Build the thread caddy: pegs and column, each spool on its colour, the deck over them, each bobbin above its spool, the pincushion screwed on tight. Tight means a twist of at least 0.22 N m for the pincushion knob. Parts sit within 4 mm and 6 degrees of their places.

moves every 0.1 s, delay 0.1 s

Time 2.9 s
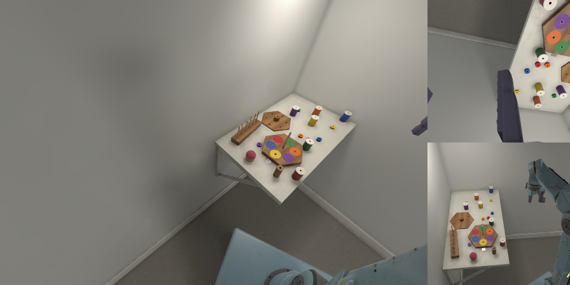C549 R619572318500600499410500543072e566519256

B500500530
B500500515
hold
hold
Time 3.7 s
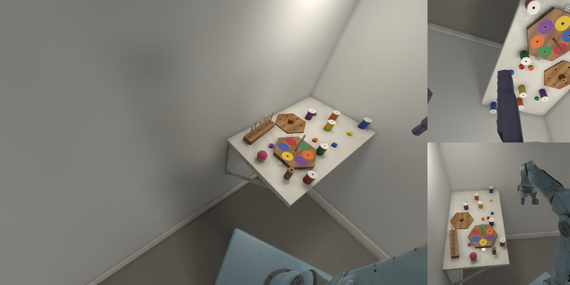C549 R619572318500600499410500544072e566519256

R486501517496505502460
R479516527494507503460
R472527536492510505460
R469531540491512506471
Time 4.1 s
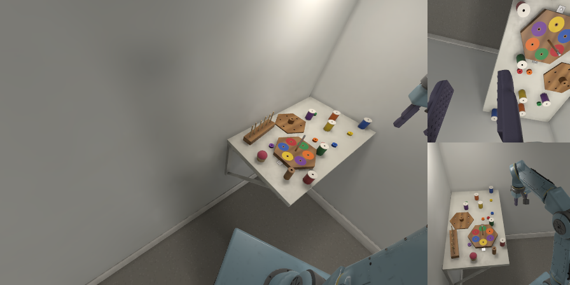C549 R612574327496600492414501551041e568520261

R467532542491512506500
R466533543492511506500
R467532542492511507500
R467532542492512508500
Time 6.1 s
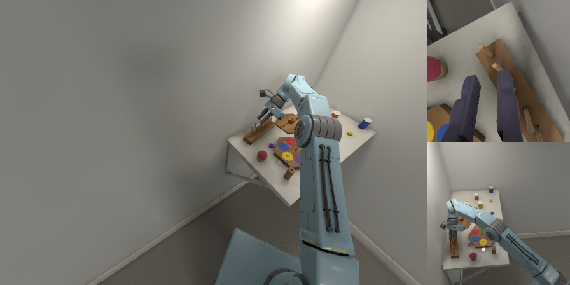C549 R554635402437574477468502595019e572587334

R500500500
R499502500
R494508498
R490516496
R490518496
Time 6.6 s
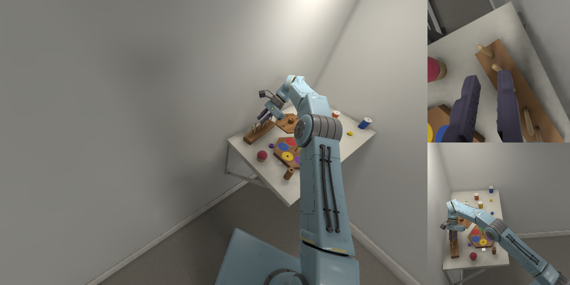C549 R553636402437574477468502595019e572586334

R493516496
R497509498
R499503499
hold
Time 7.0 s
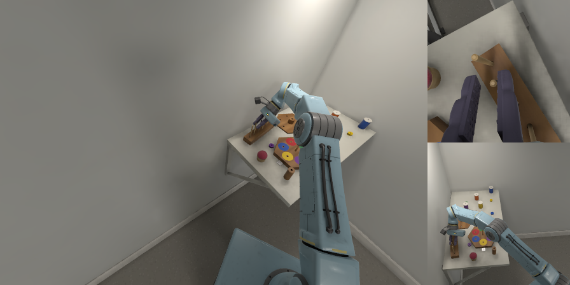C549 R550643400437574477468502595019e571584334

R500500500500500501481
hold
R501500500500500500500
R500499500
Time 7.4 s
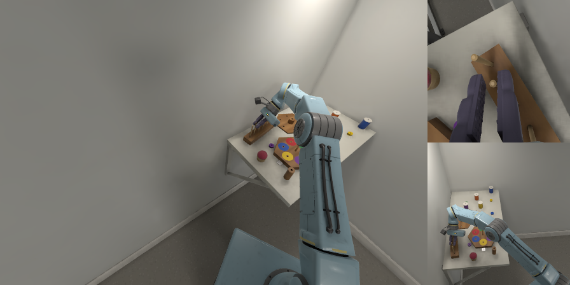C549 R549643400436573477468502595008e571585334

hold
hold
hold
hold
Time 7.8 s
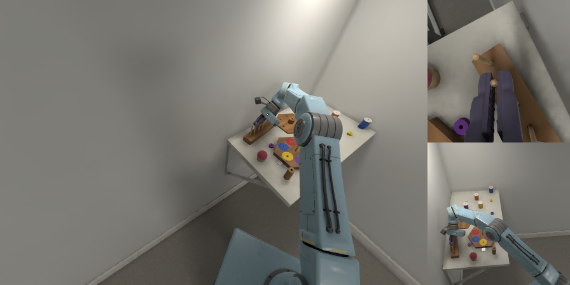C549 R550643400436574477468502595005e571584334

hold
hold
R499486500
R499470500
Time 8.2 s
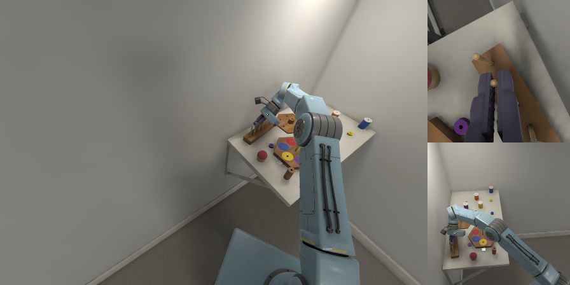C549 R550643400436574477468502595004e571584334

R501458500500502500500
R507455500500505501500
R522463501500513502500
R538475503499521503500
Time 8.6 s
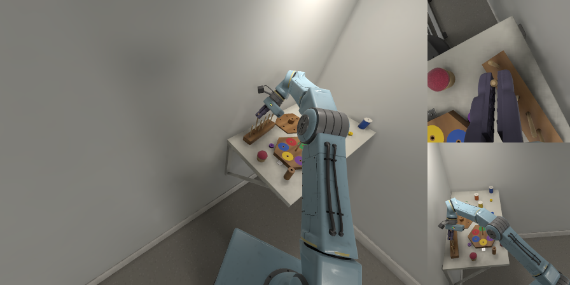C549 R552624401435573481473502596004e573575329

R552489504500528504500
R561498505500533505500
R565501505501535505500
R566502507502535505500
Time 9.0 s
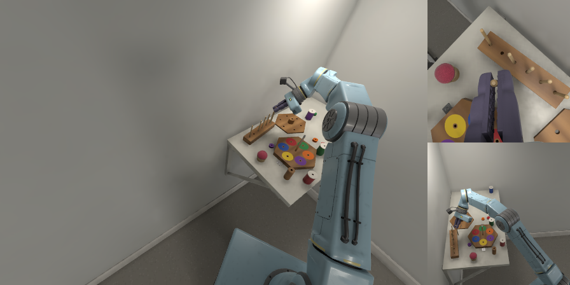C549 R575620402428569511517502599004e585566321

R565501508503534504500
R566502511503535504500
R566502514503535504500
R566502516503535503500
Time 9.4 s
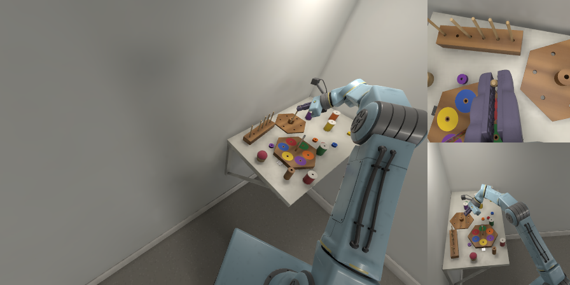C549 R599621405437564544558501581004e592563315

R565502519504534502500
R564502521505534502500
R565502524505535501500
R565502526505536501500
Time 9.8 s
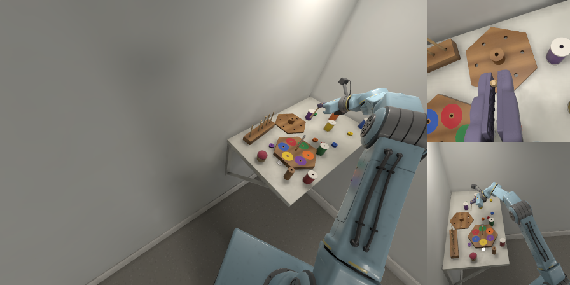C549 R628622413466559573591501541004e598566314

R562502527505534500500
R559502525505532499500
R549502522504527499500
R536502517503521499500
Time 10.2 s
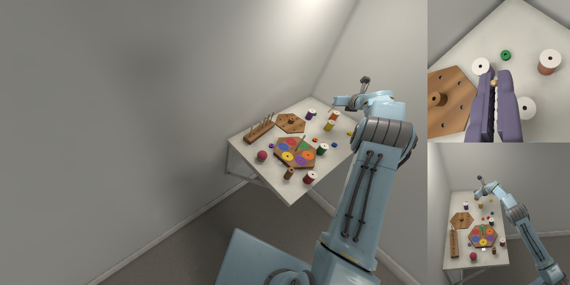C549 R657623423507554584600501491004e600578320

R530502514503517498500
R522508512502513498500
R513517510501508499500
R504514507
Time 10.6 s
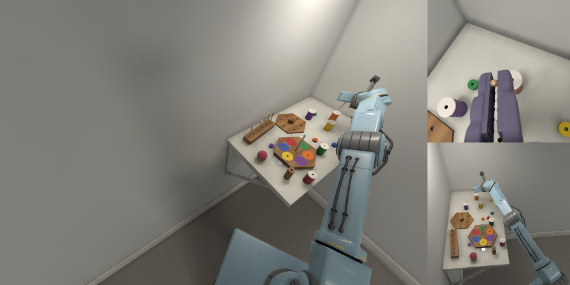C549 R672624429531550581593501464004e603594325

R501507504
hold
hold
R500504500
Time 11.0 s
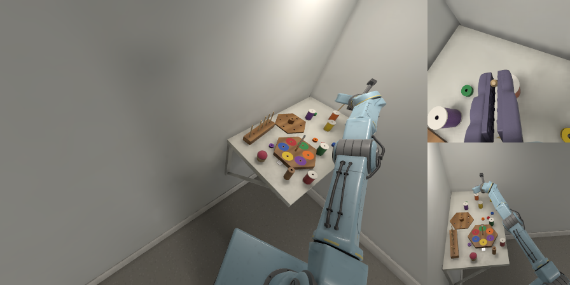C549 R673628430533549580592500461004e605602325

R501507499
R501508500
R501506501
R500506501
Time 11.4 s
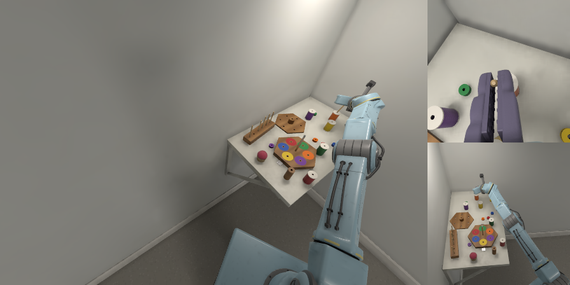C549 R673630430533549580592500461004e605603325

R501505501
hold
R500501500
hold
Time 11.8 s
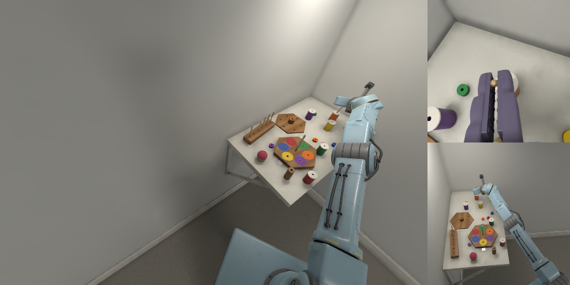C549 R674632431533550580592500461004e606606325

hold
R501500497
R499500494
R497500493
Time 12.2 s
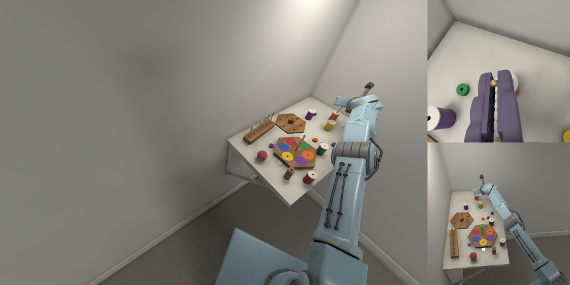C549 R674632430533550580592500462004e605603325

R496502493
R497505496
R499507499
R500508502
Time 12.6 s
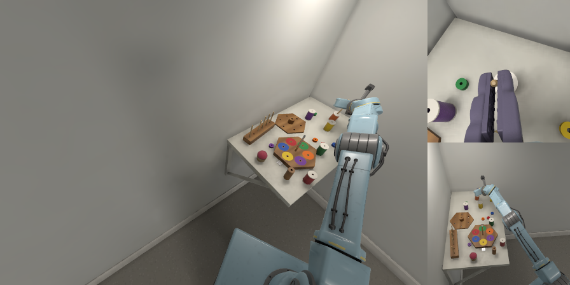C549 R672633428533549580592500462004e603595325

R501508502
R501505501
hold
hold
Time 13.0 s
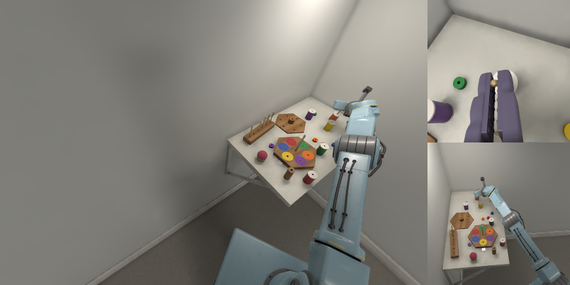C549 R672636428533550580592500462004e603598326

hold
R501499495498500501500
R502497490495500502500
R502496488494500502500
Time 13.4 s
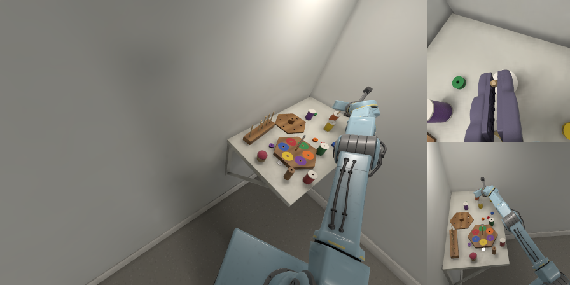C549 R673636427533552579592500462004e603596325

R501498488494500502500
R502498487494500502500
R503498487494500503500
R502499488494500503500
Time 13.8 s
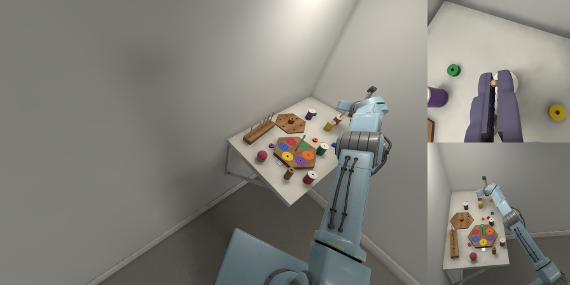C549 R674635422531558575592500462004e602592325

R503500488494500502500
R502501488493500502500
R503501488493501503500
R502497493496500502500
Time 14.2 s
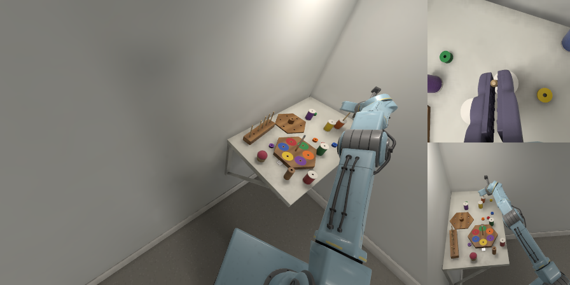C549 R675635417529566569592500462004e602591324

R501492497498500501500
R500488502
R499487504499500500500
R500493503
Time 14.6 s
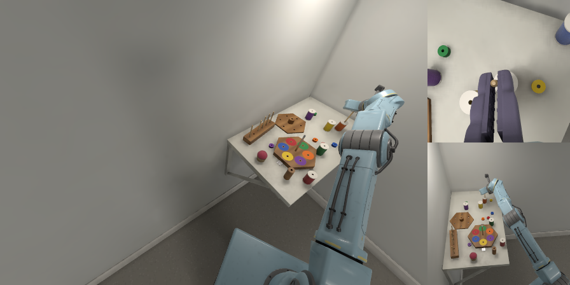C549 R675631415528570566592500461004e603591324

hold
hold
hold
R501490500501500500500
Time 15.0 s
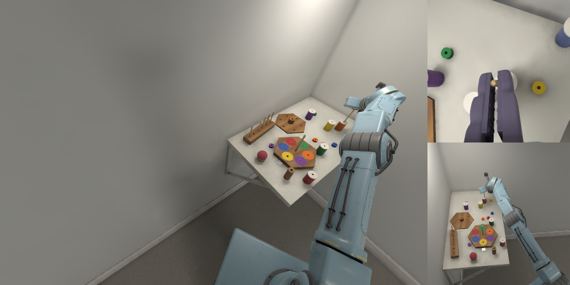C549 R675630416528570565592500461004e604592323

R504482499502500499500
R515486497506501497500
R529495496512502495500
R543500493519502492500
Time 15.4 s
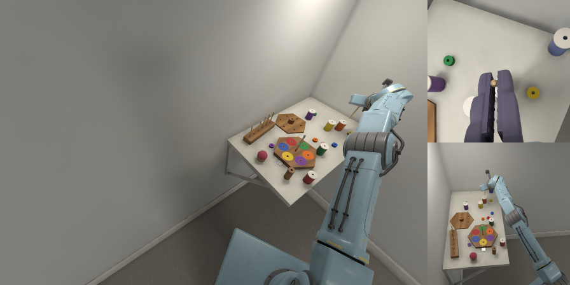C549 R680624415530565570592500460004e606591322

R552500491523502490500
R552502490522503490500
R544505491519503491500
R528510494513502494500
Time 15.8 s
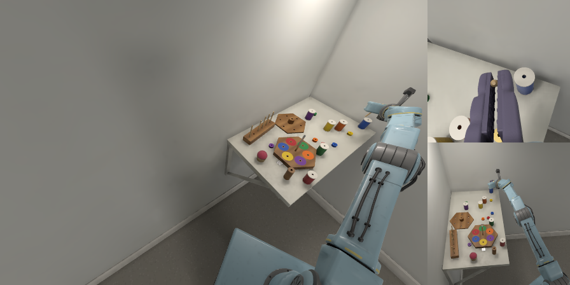C549 R700625411540536584590500457004e618596314

R515515497506501497500
R505511500
hold
hold
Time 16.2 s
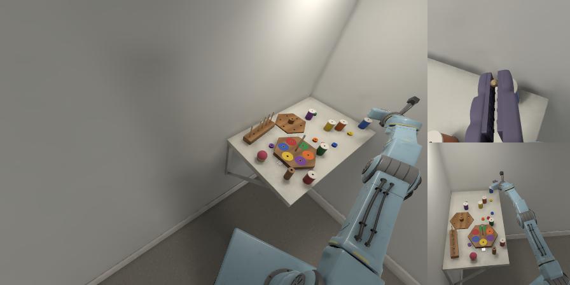C549 R706630410542527586590500456004e625607311

hold
R499503500
R498506500
R499507501
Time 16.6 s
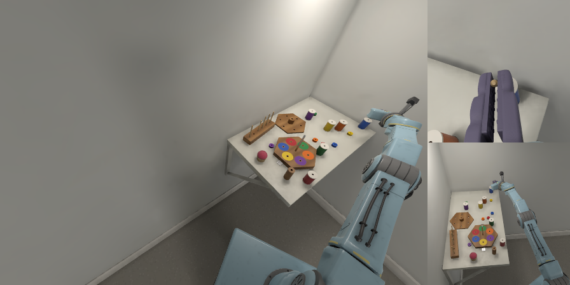C549 R706631410542527586590500456004e625607311

R499506501
R500505501
R501504501
hold
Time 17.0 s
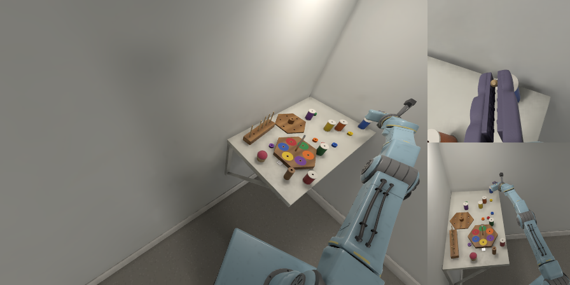C549 R705633411542527586590500456004e625609311

hold
hold
hold
R499499498499500501500
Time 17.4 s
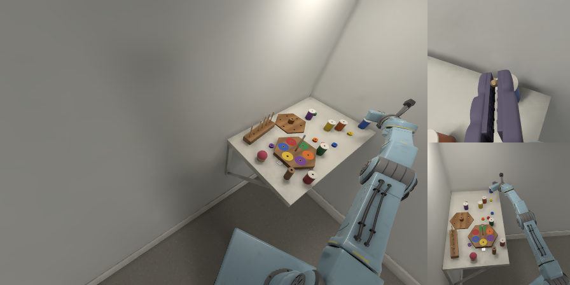C549 R705633411542527586590500456004e625609311

R498498496497500501500
R497499494496500502500e495482502
R497502494496500502500
R497501495497500502500
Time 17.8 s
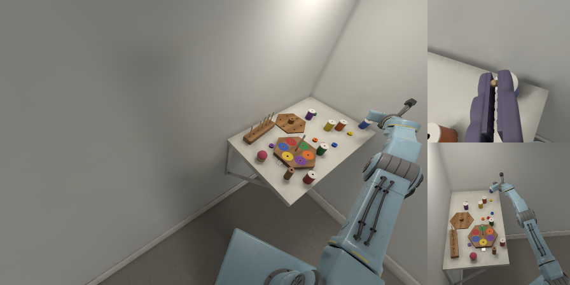C549 R705633409542532585590500456004e624604311

R498502495497500502500
R499504498
R500507501499500500500
R501508503
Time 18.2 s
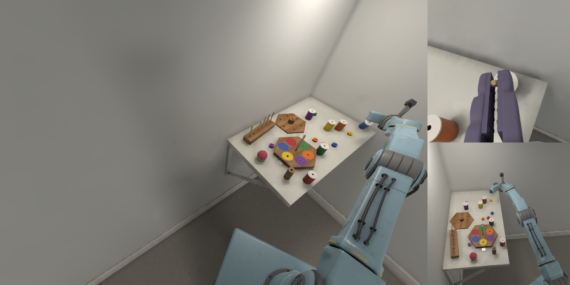C549 R704634408541535584590500456004e623600312

R502508503
R501504502
hold
hold
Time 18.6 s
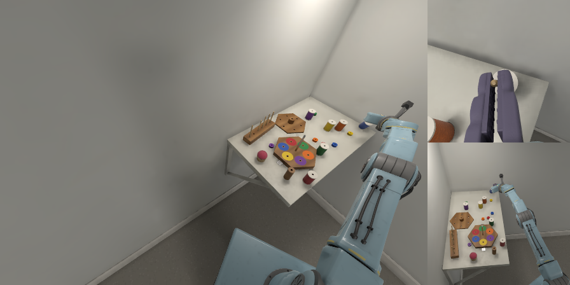C549 R704637409541535584590500456004e623605312

hold
R496499499497500501500
R492497496495500503500
R490495495494499503500
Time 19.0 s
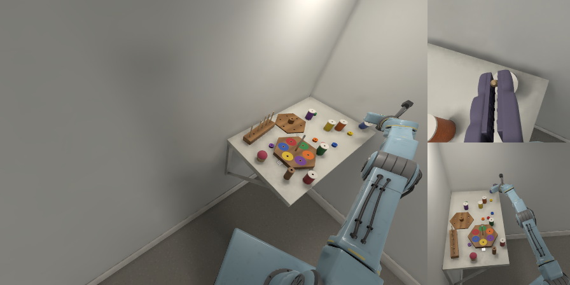C549 R703636408541538583590500456004e622604312

R491496494493500503500
R491497495493500504500
R491497496493500503500
R491498496493500503500
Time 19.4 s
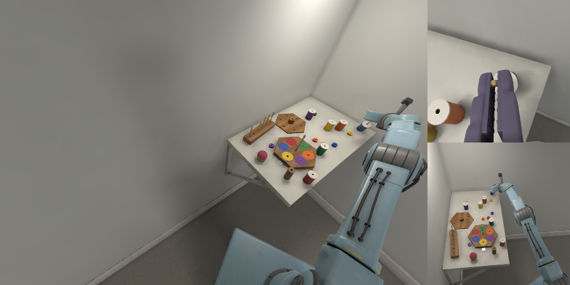C549 R699635406538548579590500456004e619595314

R491500496494500503500
R491500496494500503500
R493500496494500503500
R496498499495500502500
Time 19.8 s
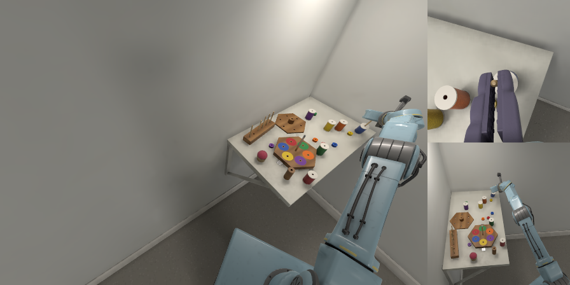C549 R696634404536557574590500456004e615591316

R501495502
R504495505499500501500
R504495506
R502493504
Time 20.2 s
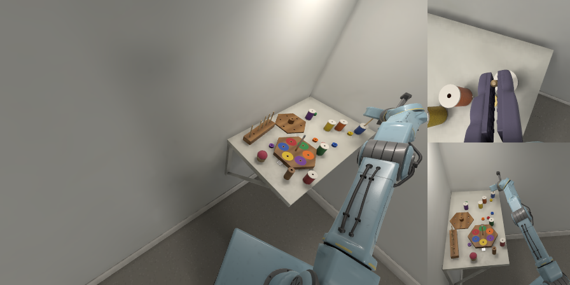C549 R696632405535560572590500456004e615594316

R500490502
R500492501
hold
hold
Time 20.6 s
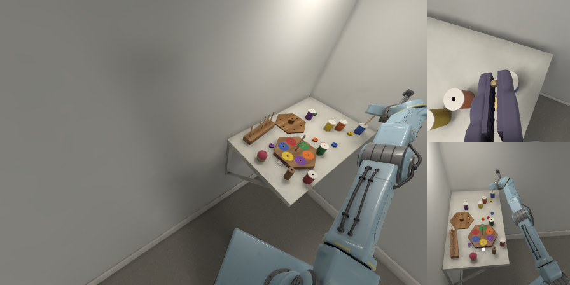C549 R696629406535560572590500456004e617597316

hold
R499491501
R497483503
R489488509501499499500
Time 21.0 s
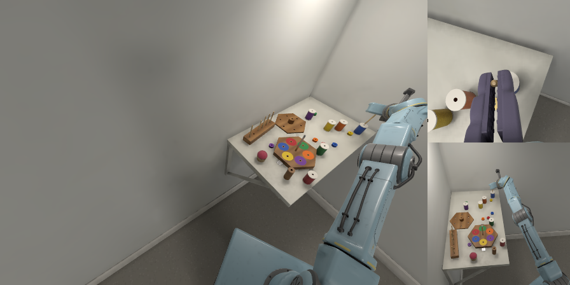C549 R696627406535560572590500456004e617597316

R479499517502498499500
R466506528503498499500
R458509534503497499500
R454512537503497499500
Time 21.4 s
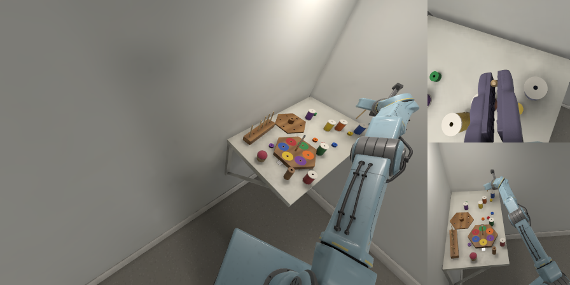C549 R682627418533557575592500460004e608593321

R455511537503497498500
R454511538503497498500
R455512537503497499500
R460511533503497499500
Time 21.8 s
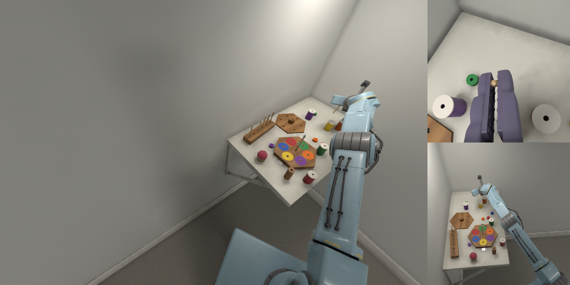C549 R665632432531553579593500463004e600596327

R465511529503497499500
R478515519
R490519510501499500500
R498512503
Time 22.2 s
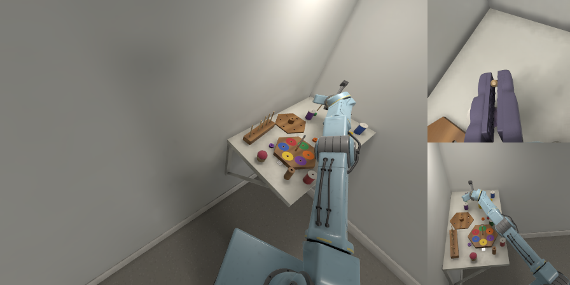C549 R653639443529550581594500466004e595607332

R500504501
hold
hold
R500503499
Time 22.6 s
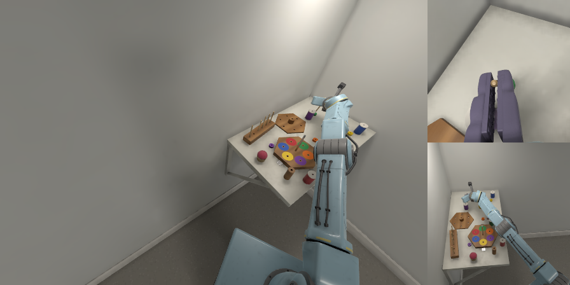C549 R652640443529550582594500466004e595608332

R500506499
R500506500
R500506500
R500504500
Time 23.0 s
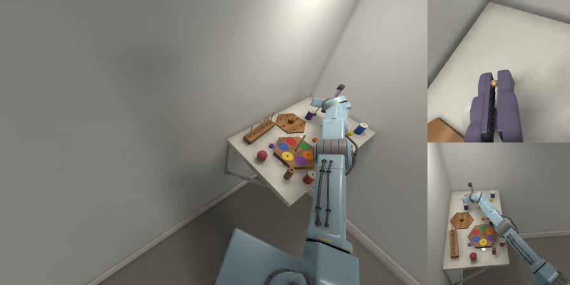C549 R652642443529550582594500466004e595608332

R500504501
R501504501500500500500
hold
hold
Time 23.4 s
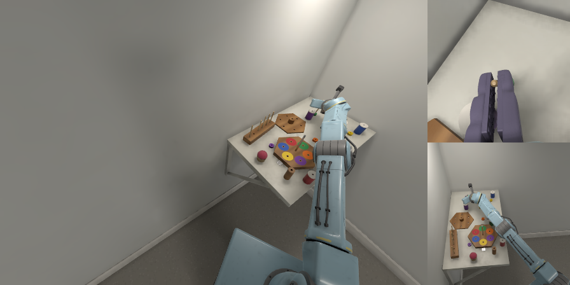C549 R653644443529550582594500466004e595610332

hold
R498499495498500501500
R497499490495500502500
R496500488493500502500
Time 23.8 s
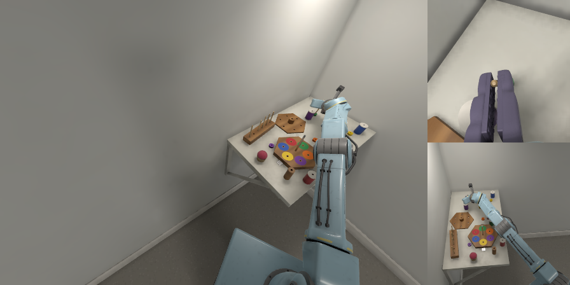C549 R652643442529552581594500466004e595608332

R498502488493500502500
R497501487493500502500
R497500486493500502500
R497501486494500502500
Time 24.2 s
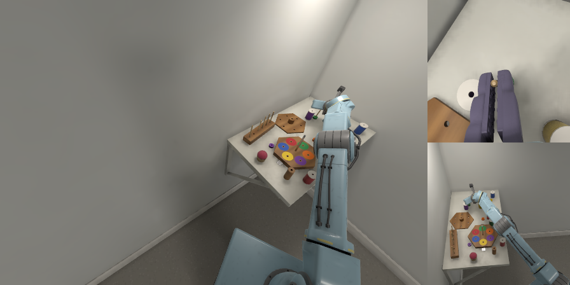C549 R651644435527562574594500467004e590597332

R497501487494500502500e491487500
R496501487495500502500e490488501
R496500487495500502500e492486499
R498500486496501502500e494485498
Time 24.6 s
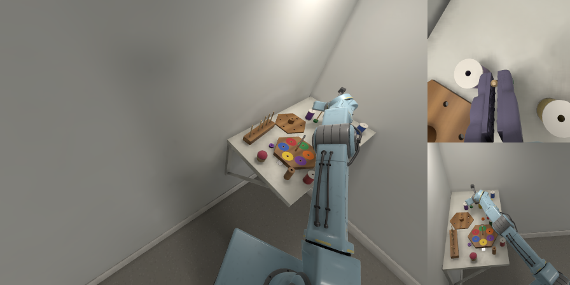C549 R649644429525568569594500467004e587591332

R497498488497500501500
R497495492
R499491496499500500500
R500494499
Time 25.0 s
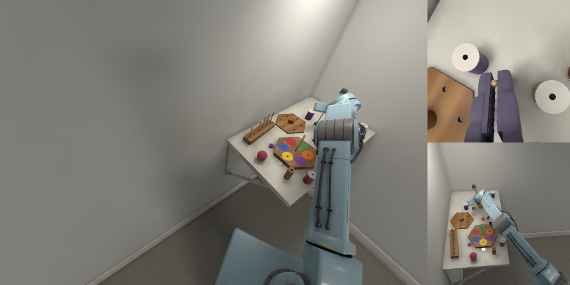C549 R648642426524570567594500467004e585587331

hold
hold
hold
R499490499
R498481496500498500500
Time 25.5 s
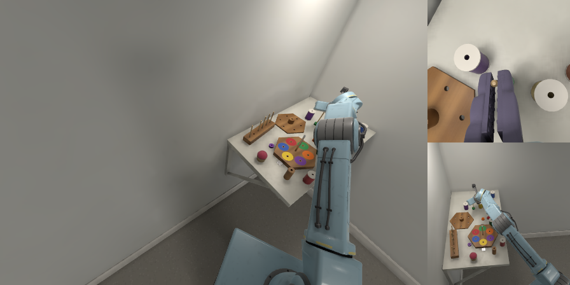C549 R648641426524570567594500466004e585586331

R493483487500492500500
R487493478500486500500
R481496470499480501500
R476497465499476500500
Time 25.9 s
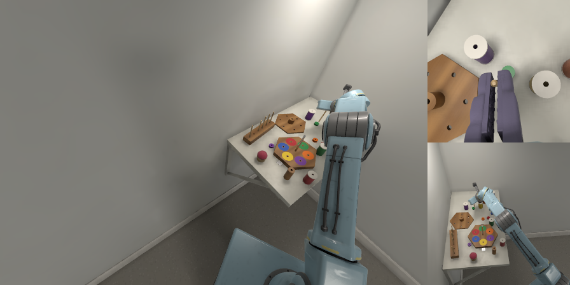C549 R645636420517570569597499477004e585575326

R473498460499473500500
R470498455499471500500
R468498451499468500500
R468498450499467500500
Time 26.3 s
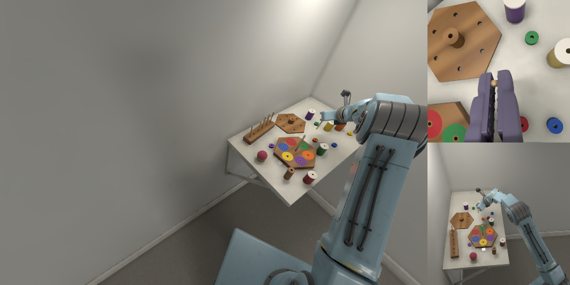C549 R632634401485571569598499522004e594556309

R468499450499467501500
R469499449499468501500
R472499453499471500500
R476501459499474500500
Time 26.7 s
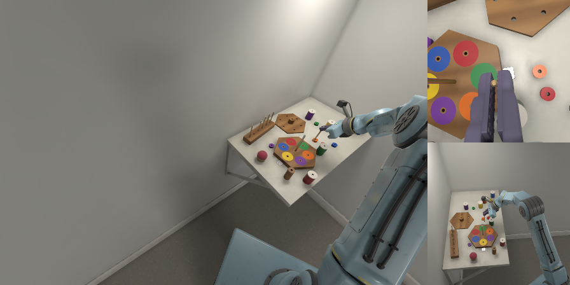C549 R618633379455571554576499564004e598549299

R483507471499481500500
R491514483499489500500
R496515493
R499510498499499500500
